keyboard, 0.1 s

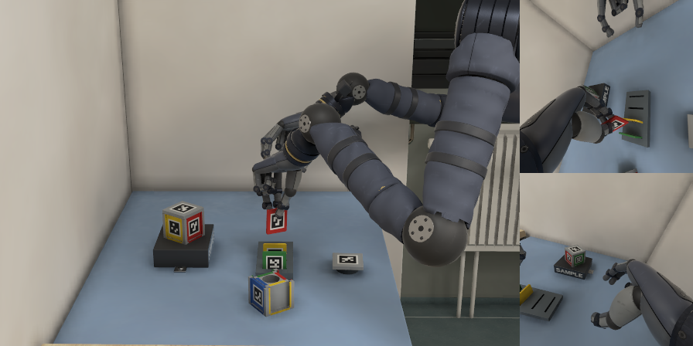R 49 567 1650, -25 87 -42, -97 -21 16, 63, tips 15 8 124, 23 86 125, 6 86 125, -10 40 66, -21 39 60. L 25 587 1423, -14 99 -9, 57 1 -82, 0, tips 15 -39 124, 24 -53 126, 6 -54 125, -10 -41 57, -21 -41 52. Camera 718, 0 34 94, 100 1 0

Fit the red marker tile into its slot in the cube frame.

L> s9 q7
